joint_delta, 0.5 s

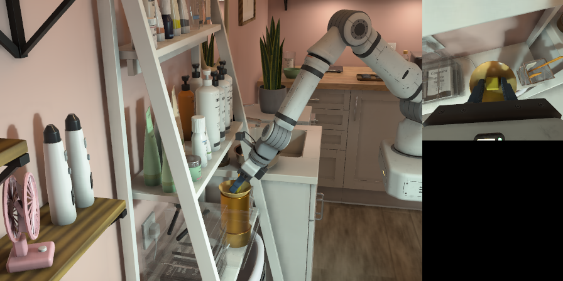R joints -34 44 104 -80 24 -64, 628 272 198, 56 -10 -82, -17 -99 0, 37. Torso joints 589. Camera 365 1545 813, 24 -91 -33, -97 -25 -2

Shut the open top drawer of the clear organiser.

R442449535550528478492
